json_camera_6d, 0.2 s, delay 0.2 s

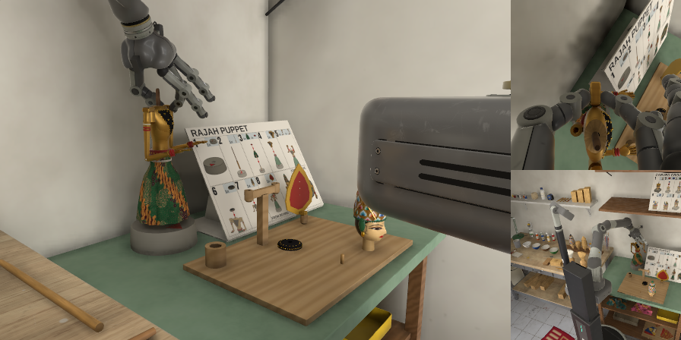R -209 -156 913, 14 70 70, 98 1 -21, 11, tips 0 -19 176, 30 98 175, 0 16 178, -30 94 177. Base. Camera 347, 0 -98 -19
{"arm": {"position": [-0.209, -0.156, 0.913], "rotation": [0.154, -0.713, 0.685, 0.978, 0.010, -0.209], "gripper": 0.011, "thumb": [0.000, -0.019, 0.176], "index": [0.030, 0.098, 0.175], "middle": [0.000, 0.016, 0.178], "ring": [-0.030, 0.094, 0.177]}, "base": [0.000, 0.000, 0.000]}

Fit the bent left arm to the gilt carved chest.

{"arm": {"position": [-0.208, -0.156, 0.913], "rotation": [0.153, -0.713, 0.685, 0.978, 0.010, -0.209], "gripper": 0.023, "thumb": [0.000, -0.027, 0.175], "index": [0.030, 0.102, 0.173], "middle": [0.000, 0.023, 0.177], "ring": [-0.030, 0.099, 0.175]}, "base": [0.000, 0.000, 0.000]}
